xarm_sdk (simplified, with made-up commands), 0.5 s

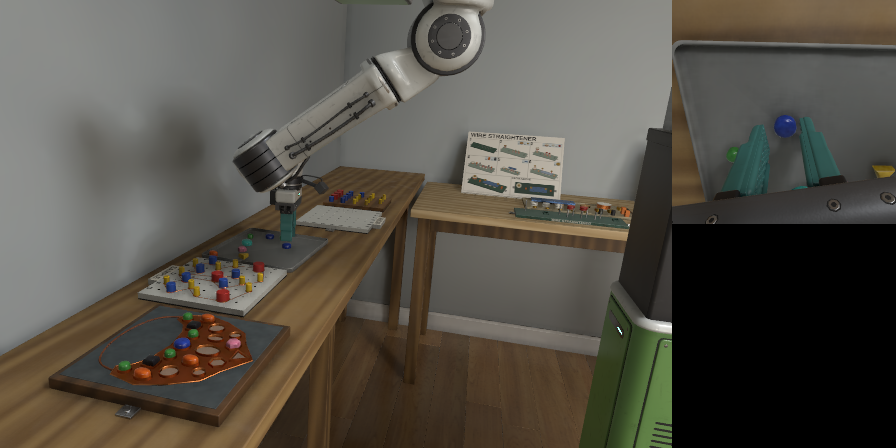R 696 -306 41, 0 0 -100, -13 99 0, 32. Base. Camera 279 904 431, 22 -94 -27, -97 -25 5
arm.set_servo_cartesian([695.6, -306.2, 40.9, 179.9, 0.1, -172.6])
arm.set_gripper_position(287)
base.move(0.0, 0.0, 0.0)

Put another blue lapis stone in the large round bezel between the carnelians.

arm.set_servo_cartesian([696.3, -305.2, 26.2, 179.9, 0.1, -172.6])
